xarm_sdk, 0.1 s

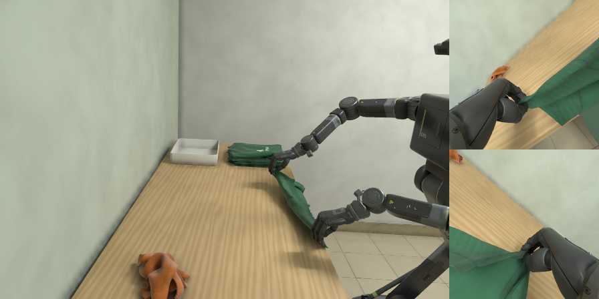R 605 -287 90, 31 3 -95, 95 9 31, 0, tips 9 53 118, 20 54 125, 2 60 127, -12 51 122, -28 52 109. L 498 254 64, 24 -2 -97, -97 8 -25, 0, tips 16 -50 120, 21 -60 126, 4 -57 124, -12 -52 122, -27 -54 109. Base. Camera 810 1294 678, 3 -96 -29, -100 -5 5
right.set_servo_cartesian([605.3, -287.0, 90.3, 161.8, -0.1, 95.2])
right.set_gripper_position(0)
right.move_thumb(9.1, 53.3, 118.4)
right.move_index(19.8, 53.5, 124.6)
right.move_middle(2.0, 60.4, 127.5)
right.move_ring(-12.4, 51.0, 122.1)
right.move_little(-27.9, 52.3, 109.4)
left.set_servo_cartesian([498.1, 254.0, 63.8, -165.8, 0.1, -94.6])
left.set_gripper_position(0)
left.move_thumb(15.8, -50.5, 119.9)
left.move_index(20.7, -59.8, 126.3)
left.move_middle(4.1, -56.7, 123.8)
left.move_ring(-12.4, -51.8, 121.8)
left.move_little(-27.3, -53.7, 109.3)
base.move(0.0, 0.0, 0.0)

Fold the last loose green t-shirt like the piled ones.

right.set_servo_cartesian([609.1, -287.1, 88.0, 161.9, -0.1, 95.2])
right.move_thumb(19.1, 74.7, 105.5)
right.move_index(19.6, 35.7, 115.9)
right.move_middle(4.8, 45.2, 120.1)
right.move_ring(-12.2, 50.4, 121.7)
right.move_little(-27.8, 52.3, 109.4)
left.set_servo_cartesian([501.7, 254.1, 61.8, -165.9, 0.1, -94.6])
left.move_thumb(19.9, -74.7, 105.0)
left.move_index(19.7, -35.3, 115.1)
left.move_middle(4.6, -49.0, 120.9)
left.move_little(-27.2, -53.7, 109.3)
base.move(32.9, 0.0, 0.0)
